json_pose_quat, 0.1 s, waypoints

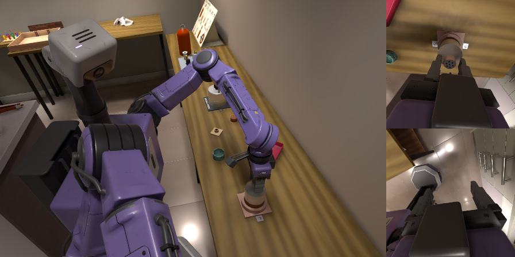R 328 -492 290, 0 0 -100, 0 -100 0, 94. L 451 67 129, 0 0 -100, 11 -99 0, 43. Base. Camera 337 -438 800, -11 76 -65, 99 6 -9
{"right": {"position": [0.328, -0.492, 0.290], "rotation": [0.000, -1.000, 0.000, 0.000], "gripper": 0.094}, "left": {"position": [0.451, 0.067, 0.129], "rotation": [0.000, -0.998, -0.057, -0.002], "gripper": 0.043}, "base": [0.000, 0.000, 0.000]}

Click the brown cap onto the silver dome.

{"right": {"position": [0.327, -0.491, 0.290]}, "left": {"position": [0.451, 0.069, 0.133], "rotation": [0.000, -0.998, -0.055, -0.004]}, "base": [0.000, 0.000, 0.001]}
